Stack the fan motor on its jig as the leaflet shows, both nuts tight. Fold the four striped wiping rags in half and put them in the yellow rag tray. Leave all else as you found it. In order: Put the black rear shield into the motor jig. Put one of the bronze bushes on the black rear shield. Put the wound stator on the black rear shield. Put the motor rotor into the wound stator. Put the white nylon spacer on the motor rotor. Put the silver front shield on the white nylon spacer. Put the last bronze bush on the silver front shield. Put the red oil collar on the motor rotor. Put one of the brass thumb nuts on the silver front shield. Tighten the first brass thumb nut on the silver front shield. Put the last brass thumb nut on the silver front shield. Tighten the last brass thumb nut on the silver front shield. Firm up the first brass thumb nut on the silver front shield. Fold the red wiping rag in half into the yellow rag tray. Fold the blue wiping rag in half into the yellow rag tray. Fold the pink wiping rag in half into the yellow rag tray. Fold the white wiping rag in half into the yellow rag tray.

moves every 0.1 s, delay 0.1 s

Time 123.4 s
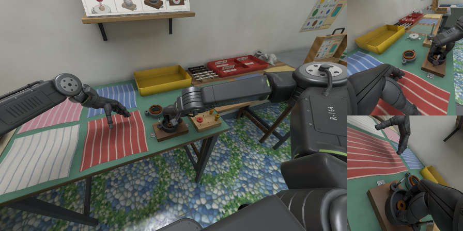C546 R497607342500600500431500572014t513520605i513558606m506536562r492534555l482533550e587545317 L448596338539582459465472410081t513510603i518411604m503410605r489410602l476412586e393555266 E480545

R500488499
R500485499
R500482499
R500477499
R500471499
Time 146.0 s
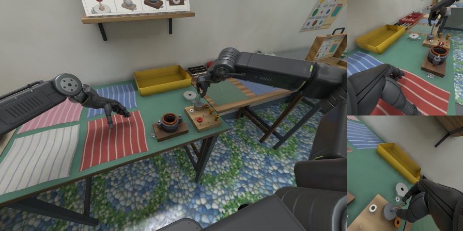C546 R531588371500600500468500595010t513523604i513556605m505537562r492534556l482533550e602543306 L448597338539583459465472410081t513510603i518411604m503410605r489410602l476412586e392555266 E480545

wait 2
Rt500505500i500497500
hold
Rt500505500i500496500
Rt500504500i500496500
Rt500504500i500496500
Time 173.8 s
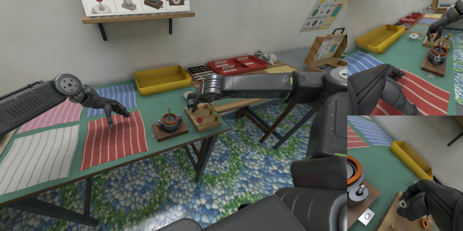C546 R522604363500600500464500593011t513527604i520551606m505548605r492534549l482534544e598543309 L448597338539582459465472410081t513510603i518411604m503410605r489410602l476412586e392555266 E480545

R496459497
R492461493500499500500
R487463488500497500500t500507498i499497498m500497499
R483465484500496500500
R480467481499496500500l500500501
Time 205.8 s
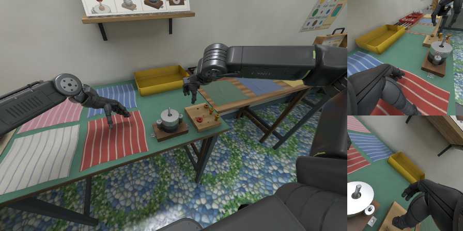C546 R518581357500600500468500595044t513508604i520565605m505565605r492534556l482533551e596532307 L448597338539582459465472410081t513510603i518411604m503410605r489410602l476412586e392555266 E480545

R518506511500516500500t500506500i500493499m500494499r500500498l500500498
R518506511500516500500t500503500i500499500m500499500r499500500l500500499
R518506512501516500500i500498500m500499500
R519507512501516499500t500510498i499497499m500497499r500500499l500501499
R519507512501516499500t500502500i500501500m500501500r501500500l500500501
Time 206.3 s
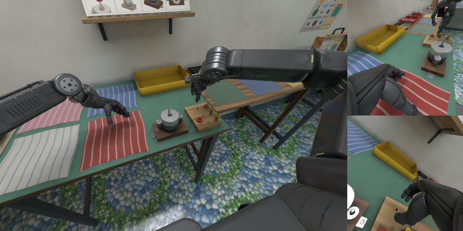C546 R525584362500600500489500599034t513515605i520561605m505561605r491534555l482533549e597534307 L448596338539583459465472410081t513510603i518411604m503410605r489410602l476412586e392555266 E480545

R519507512500516499500
R519507511500516500500r500500501
R519507512500516500500t500498500
R519509511500515500500i500501500
R518513511500515500500
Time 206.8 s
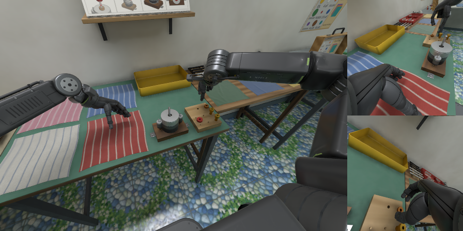C546 R532587367500600500510500599033t513517604i520562605m505562605r492534555l482533550e597535307 L448597338539583459465472410081t513510603i518411604m503410605r489410602l476412586e392555266 E480545

R517517511501513500500e498503503
R516521510501512500500
R515523509501510499500
R514524508500509499500
R512521507500507500500
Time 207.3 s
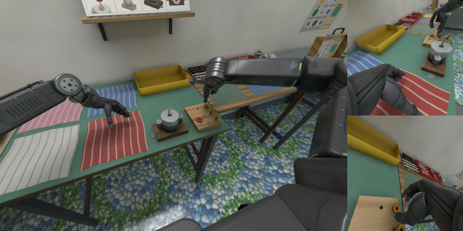C546 R539595371500600500527500596034t513516604i520563605m505562605r492534555l482533550e597537308 L448597338539583459465472410081t513510603i518411604m503410605r489410602l476412586e392555266 E480545

R509516506500506500500
R506510503
hold
hold
hold
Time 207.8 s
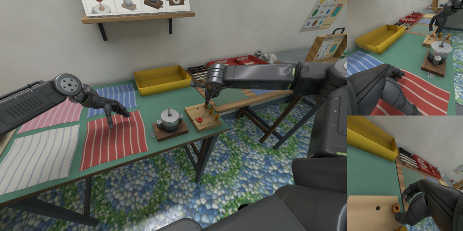C546 R542600373500600500533500595034t513516604i520563605m505562605r492534555l482533550e596539309 L448597338539583459465472410081t513510603i518411604m503410605r489410602l476412586e392555266 E480545

hold
R500502499
R500504499
R500508499
R500511499
R500514499
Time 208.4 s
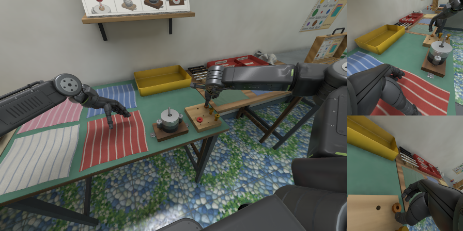C546 R542602374500600500533500594034t513516604i520563605m505562605r492534555l482533550e596539310 L448597338539583459465472410081t513510603i518411604m503410605r489410602l476412586e392555266 E480545

R500514499
R500512499
R500510499
hold
hold
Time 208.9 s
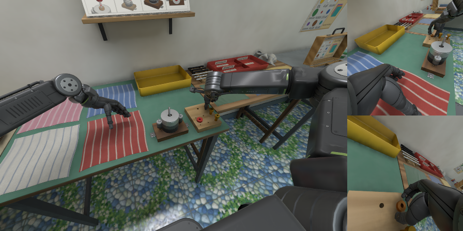C546 R542607374500600500533500594034t513516604i520563605m505562605r492534555l482533550e596541311 L448597338539583459465472410081t513510603i518411604m503410605r489410602l476412586e392555266 E480545

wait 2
Rt500502500i500498500m500498500
R500499499t500505500i500495500m500496500
Rm500495500
Rt500504500i500495500m500496500
Rt500504500i500495500m500496500
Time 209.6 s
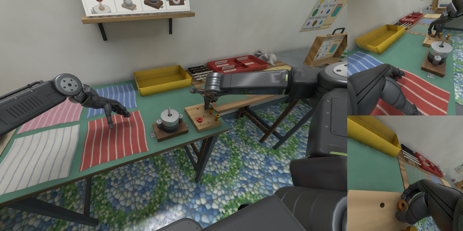C546 R542608374500600500533500594027t513520604i520559605m505559605r492534555l482533550e596541311 L448597338539582459465472410081t513510603i518411604m503410605r489410602l476412586e392555266 E480545

Ri500495500m500496500
Rt500504500i500495500m500496500
Rt500501500i500497500m500495500
Rt499500500i500499500m500499500
Rt500505499i499498499m500499499r500500499l501500499
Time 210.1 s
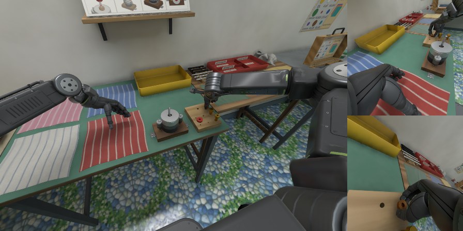C546 R542607374500600500533500594019t513522605i520554606m505554605r492534555l482533550e596541311 L448597338539583459465472410081t513510603i518411604m503410605r489410602l476412586e392555266 E480545

Rt501511497i499496498m500498498r500500497l501500498
Ri499496499
Ri500495499m500496499l501500498
Rt501508498m500495499r500500498l501500498
Rr500500498
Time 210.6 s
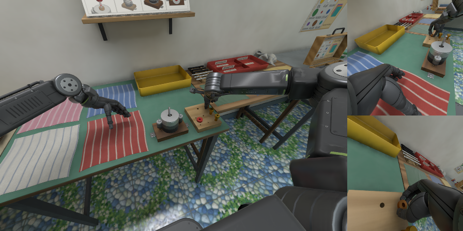C546 R542608374500600500533500594017t513524604i520553605m505554605r492534553l482533548e596541311 L448597338539582459465472410081t513510603i518411604m503410605r489410602l476412586e392555266 E480545

Rr500500498l500500498
hold
Rr500500498l500500498
hold
R500498499
R499492499m500495498r500501498l500501499
R499483499
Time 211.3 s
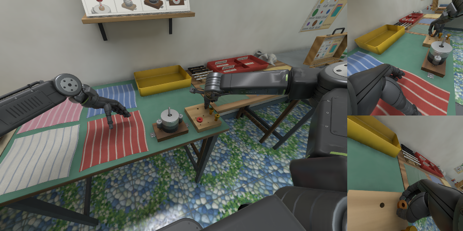C546 R542607374500600500533500594017t513524604i520553605m505554605r492534550l483533545e596541311 L448597338539582459465472410081t513510603i518411604m503410605r489410602l476412586e392555266 E480545

R499472498
R498464497e502486495
R495459495500498500500
R491458493500495500500r499501499l500501499
R483463488500490500500
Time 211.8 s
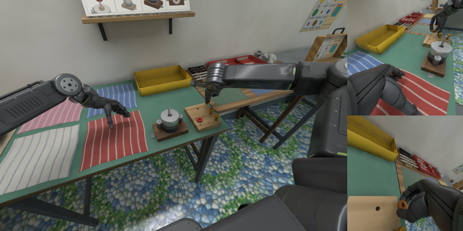C546 R541598373500600500532500595017t513524604i520553605m505554605r492534548l482534544e596538309 L448597338539582459465472410081t513510603i518411604m503410605r489410602l476412586e392555266 E480545

R476469483500485500500
R470475479500481500500
R468477478500478500500
R467478477500477500500
R467478477500477500500
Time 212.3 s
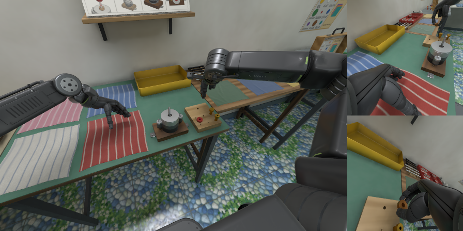C546 R533586368500600500514500599017t513524604i520553605m505554605r491535547l482535543e597534308 L448597338539582459465472410081t513510603i518411604m503410605r489410602l476412586e392555266 E480545

R466479476500477500500e494487500
R466479476500478500500e492487501
R466480476500478500500
R466482476500479500500
R465487475500481500500
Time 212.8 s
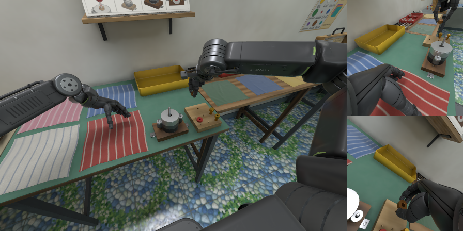C546 R521579360500600500487500599017t513524604i520553605m505554605r491535547l482535543e595530308 L448596338539582459465472410081t513510603i518411604m503410605r489410602l476412586e392555266 E480545

R465491473500484500500
R464496472499486500500
R464498472499487501500
R464501472499487501500e479490509
R466503474500488501500
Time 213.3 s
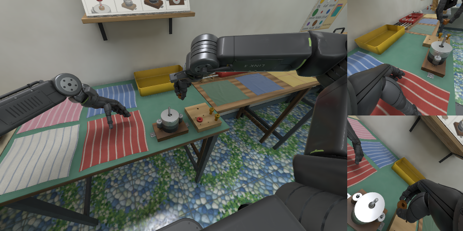C546 R506575349501600500462500593017t513524604i520553605m505554605r491535547l482535543e589526310 L448596338539583459465472410081t513510603i518411604m503410605r489410602l476412586e392555266 E480545

R474508479
R483511486500494500500
R492510492
hold
hold
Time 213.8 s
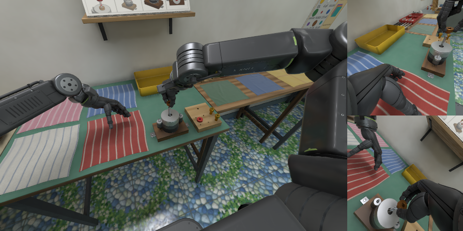C546 R497577342500600500452500588017t513524604i520553605m505554605r491535547l482535543e583524313 L448596338539582459465472410081t513510603i518411604m503410605r489410602l476412586e393555266 E480545

hold
hold
R500500500500500501500
hold
R501501500499500502500
R501501500
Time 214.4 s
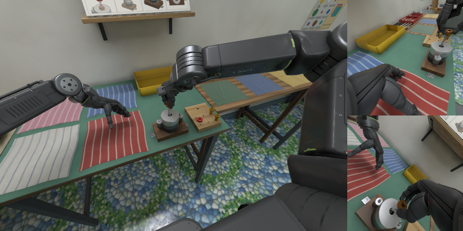C546 R497578342500600500452500588017t513524604i520553605m505554605r491535547l482535543e583525313 L448596338539582459465472410081t513510603i518411604m503410605r489410602l476412586e393555266 E480545

hold
R500501499500500501500
R500501499
R500502499
R500502499
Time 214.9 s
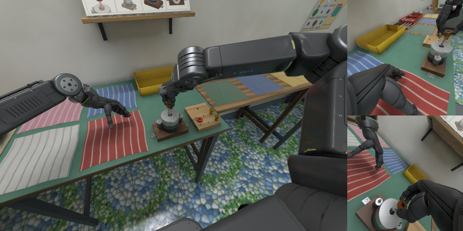C546 R497579342498600499452500588017t513524604i520553605m505554605r491535547l482535543e584526313 L448596338539582459465472410081t513510603i518411604m503410605r489410602l476412586e393555266 E480545

R500503499
R500503499
R500504499
R500504499
R500504499
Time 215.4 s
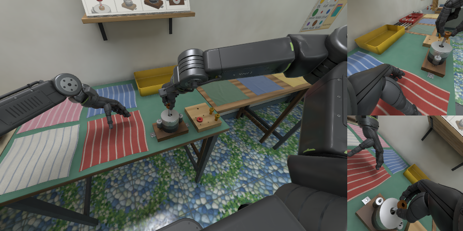C546 R497580342498600499452500588017t513524604i520553605m505554605r491535547l482535543e584526313 L448596338539582459465472410081t513510603i518411604m503410605r489410602l476412586e393555266 E480545

hold
hold
hold
hold
R501501499
R501503499
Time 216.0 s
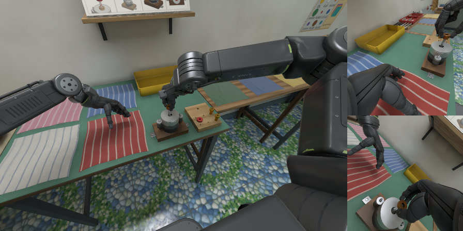C546 R497582342498600499452500588017t513524604i520553605m505554605r491535547l482535543e584527314 L448596338539582459465472410081t513510603i518411604m503410605r489410602l476412586e393555266 E480545

R501506499
R500507499
R500509499499500501500
R501509499
R501510499
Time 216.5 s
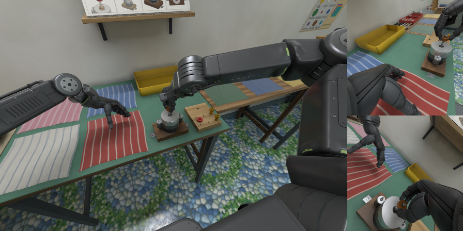C546 R497584342498600499452500588017t513524604i520553605m505554605r491535547l482535543e584528314 L448596338539582459465472410081t513510603i518411604m503410605r489410602l476412586e393555266 E480545

R501510499
R501510499t502508499r500501499
R501509499
R501508499500500501500
R500506499
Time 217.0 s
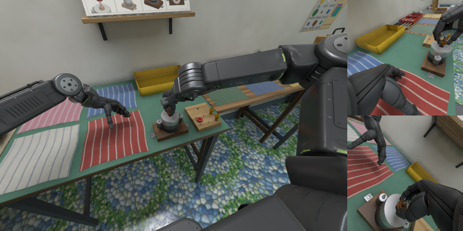C546 R497588342497600498452500588017t514523605i520553605m505553605r491536547l482535543e585530315 L448596338539582459465472410081t513510603i518411604m503410605r489410602l476412586e393555266 E480545

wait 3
Rt500508498i499496499
hold
hold
R501500499
hold
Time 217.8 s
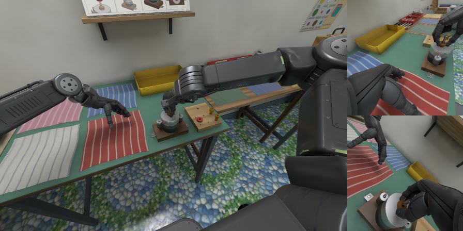C546 R497590342496600498452500588017t514523605i520553605m505553605r491536547l482535543e585531315 L448596338539582459465472410081t513510603i518411604m503410605r489410602l476412586e393555266 E480545

hold
R501501499
Rt499508497
R501502499
hold
R500502498
hold
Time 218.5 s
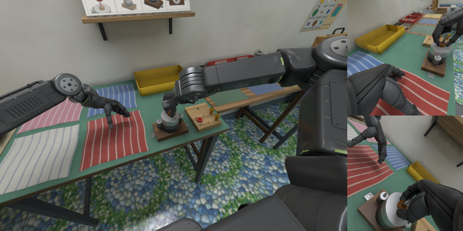C546 R497590342496600498452500588017t513523604i520552605m505553605r491536547l482535543e585532315 L448596338539582459465472410081t513510603i518411604m503410605r489410602l476412586e393555266 E480545

hold
R500500499
hold
hold
Rt500504499i500498499m500498499
Rt500501500i500501500m500500501
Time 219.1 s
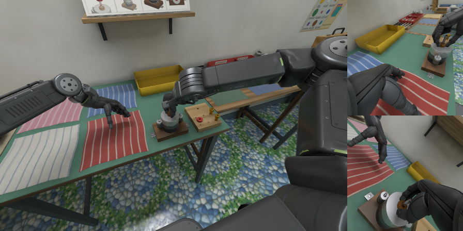C546 R497591342496600498452500588017t513523604i520552605m505553605r491536547l482535543e585532315 L448596338539582459465472410081t513510603i518411604m503410605r489410602l476412586e393555266 E480545

Rt500499500m500501500
Rt500499500i500502500m500502500
Rt500498500i500502500m500503500
Rt500497500i500503500m500504500
Rt500495500i500508500m500507500r500499503l500500502
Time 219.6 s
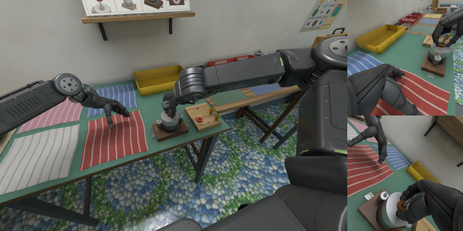C546 R497591342496600498452500588021t513521604i520554605m505555605r491536547l482535543e585532315 L448596338539582459465472410081t513510603i518411604m503410605r489410602l476412586e393555266 E480545

Rt500494500m500507501l500499503
Rt500495500i499507500m500506501r500498506l500499505
Ri500502500m500504501r500499503
Rt500501500i500499500m500504501
Rt500503500r500500502l500500501
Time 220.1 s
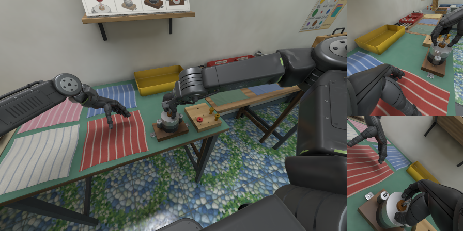C546 R497591342496600498452500588034t513515604i520562605m505561605r491534552l482534548e585532315 L448596338539583459465472410081t513510603i518411604m503410605r489410602l476412586e392555266 E480545

Rl500500501
Rm500502501
Rr500500502
Rl501500501
Rm500501501
R500497499r500500501
R500492499500500499500l500499501
R500485499e496490498
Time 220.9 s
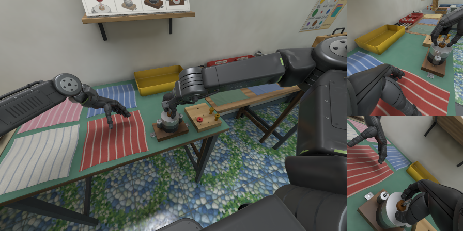C546 R497590342496600498452500588031t513518604i520561605m505562606r492534555l482534550e585532315 L448596338539582459465472410081t513510603i518411604m503410605r489410602l476412586e393555266 E480545

R500477498501500498500m500499500
R501471499502501498500m500498499
R502469499502501497500
R507473501501504498500
R516482503501508498500
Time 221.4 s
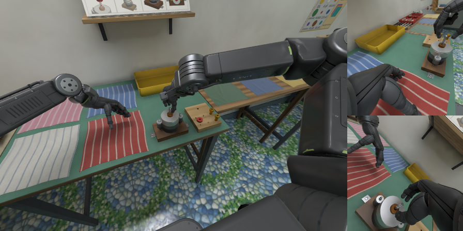C546 R498582342499600500452500588030t513518604i520561605m505561605r492534556l482533550e585527314 L448597338539582459465472410081t513510603i518411604m503410605r489410602l476412586e393555266 E480545

R524490506500511499500
R529496507500514499500
R528499507500513500500
R524500505500511500500
R517500503500508500500
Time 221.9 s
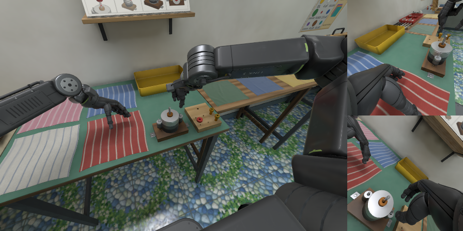C546 R507578345500600500466500594030t513518604i520561605m505561605r492534556l482533550e589527311 L448597338539582459465472410081t513510603i518411604m503410605r489410602l476412586e392555266 E480545

hold
R504500500
hold
hold
R504502500500503499500t500496500i500503500m500503500
R507504501500506500500
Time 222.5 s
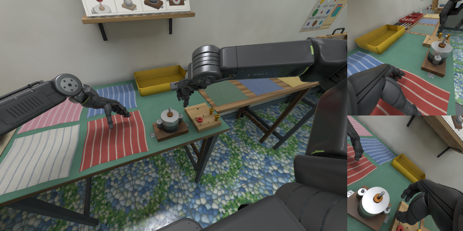C546 R510579346500600500471500596030t513518604i520561605m505561605r492534556l482533550e592528309 L448597338539582459465472410081t513510603i518411604m503410605r489410602l476412586e392555266 E480545

R512507502500511500500e501500499
R516509503500514500500e502500498
R519511504500516500500e502497497
R520512504501517500500e501495497
R520513504501517499500e500495498
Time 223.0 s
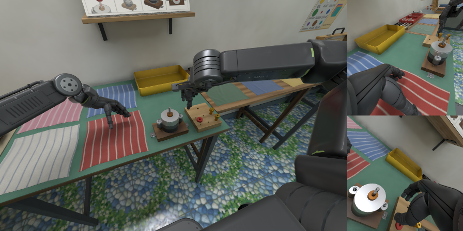C546 R514581347500600500484500599037t513514604i520564605m505564605r492534556l482533550e593528309 L448596338539582459465472410081t513510603i518411604m503410605r489410602l476412586e392555266 E480545

R520513504500518499500
R520513504500518499500e499498500
R521512505500518500500e499496499
R521512504500518500500e499496499
R520512504500517500500
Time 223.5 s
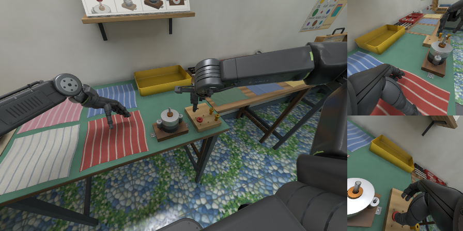C546 R522587349500600500508500600037t513514604i520564605m505564605r492534556l482533550e593527308 L448597338539582459465472410081t513510603i518411604m503410605r489410602l476412586e392555266 E480545

R518516504500516499500
R516521503500515499500
R512526502500513499500
R508528501501511500500
R505525501501508500500
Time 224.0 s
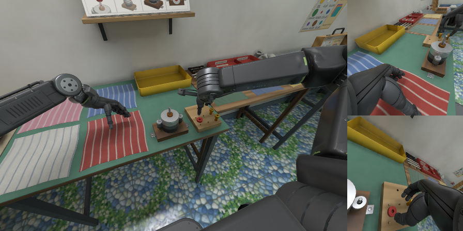C546 R529594351500600500529500596037t513514604i520564605m505564605r492534556l482533550e593528308 L448597338539583459465472410081t513510603i518411604m503410605r489410602l476412586e392555266 E480545

R503519500501506500500
R502512499
hold
hold
hold
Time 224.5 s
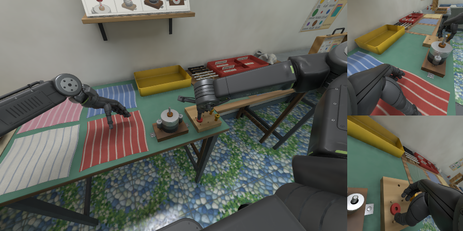C546 R530601351500600500536500593037t513514604i520564605m505564605r492534556l482533550e591531311 L448597338539583459465472410081t513510603i518411604m503410605r489410602l476412586e392555266 E480545

hold
R500502499
R500505499
R500509499
R501512499
R501514500
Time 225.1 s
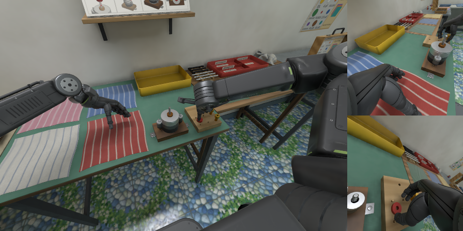C546 R530603351500600500536500593037t513514604i520564605m505564605r492534556l482533550e591532311 L448597338539583459465472410081t513510603i518411604m503410605r489410602l476412586e392555266 E480545

R501514500
R500512499
R500509499
hold
R500503499
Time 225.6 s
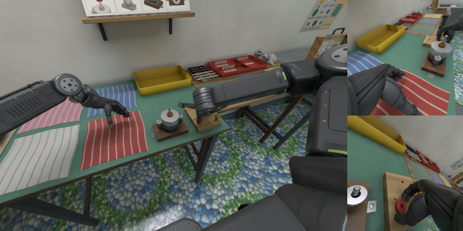C546 R531608351500600500536500593037t513514604i520564605m505564605r492534556l482533550e590534313 L448597338539583459465472410081t513510603i518411604m503410605r489410602l476412586e392555266 E480545

Re497497501
hold
hold
R500500499
hold
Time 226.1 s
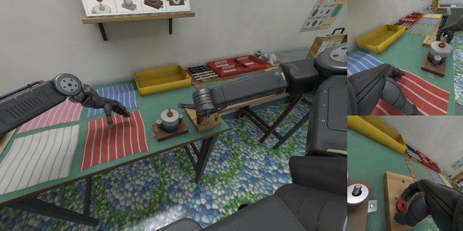C546 R531608352500600500536500593037t513514604i520564605m505564605r492534556l482533550e590533313 L448596338539583459465472410081t513510603i518411604m503410605r489410602l476412586e393555266 E480545

Rt500503500i500497500m500498500
Rt500505500i500495500m500496500
Rm500496500
Ri500495500m500496500
Rt500504500i500495500m500496500
Ri500495500m500496500
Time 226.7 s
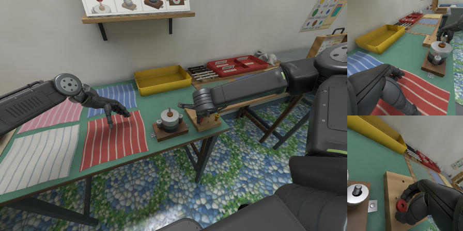C546 R531608351500600500536500593029t513518604i520559605m505560605r492534556l482533550e590533313 L448596338539583459465472410081t513510603i518411604m503410605r489410602l476412586e393555266 E480545

Rt500504500i500495500m500496500
Rt500504500i500495500m500496500
Rt499500500i500495500m500496500
Rt500501500i500499500m500500501
Rt500506499i499497499m500499499r500500499l501500499
Rt501512497i499496498m500497498r500500497l501500498
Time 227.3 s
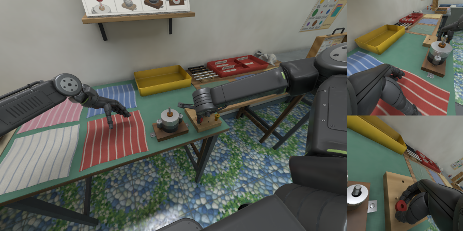C546 R531608352500600500536500593023t513518605i521553606m505554605r492534556l482533550e590533313 L448596338539583459465472410081t513510603i518411604m503410605r489410602l476412586e392555266 E480545

hold
Rt501511498i499495499l501500498
Rm500496499r500500498l501500498
Rr500500498
Rr500500498l500500498
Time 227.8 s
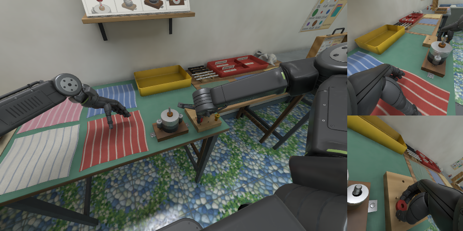C546 R531608351500600500536500593021t513520604i520554605m505554605r492534553l483533548e590533313 L448596338539583459465472410081t513510603i518411604m503410605r489410602l476412586e393555266 E480545

hold
Rr500500498l500500498
hold
R500499499
R500498499r500501498l500501498
R500495499
R500493499
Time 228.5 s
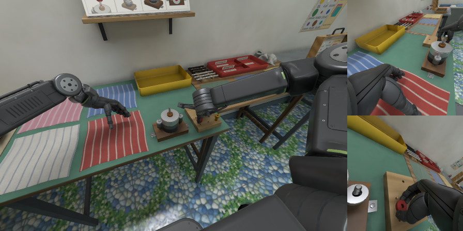C546 R531608351500600500536500593021t513520604i520553606m505554605r492534549l482533545e590533313 L448596338539582459465472410081t513510603i518411604m503410605r489410602l476412586e393555266 E480545

R500490499
R500488499r500501499l500501500
R500486499t501507499i499496499m500498499
R500485499r499501500
Rl500500501
